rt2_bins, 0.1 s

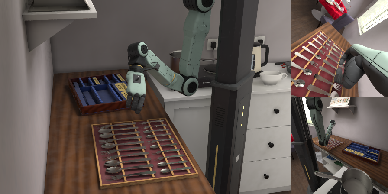R 154 398 161, 15 9 -98, -64 77 -3, 6, tips 22 38 128, 24 74 130, 8 53 90, -13 48 80. Base. Camera -657 1526 813, 51 -76 -39, -83 -56 0

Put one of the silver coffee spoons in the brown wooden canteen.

0 128 128 128 128 128 128 241 128 128 128 128 128 128 128 128 128 128 128 128 128 128 134
